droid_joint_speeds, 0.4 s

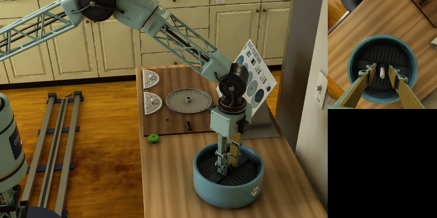R joints 21 59 68 0 54 31, 951 -346 103, 0 0 -100, 79 62 0, 48. Torso joints 214. Base. Camera 649 -1434 1079, 6 83 -55, 99 -10 -3

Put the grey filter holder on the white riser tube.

[0.00, -0.03, -0.01, 0.00, 0.04, 0.00, 0.72, 0.000, 0.000, 0.000, 0.000]
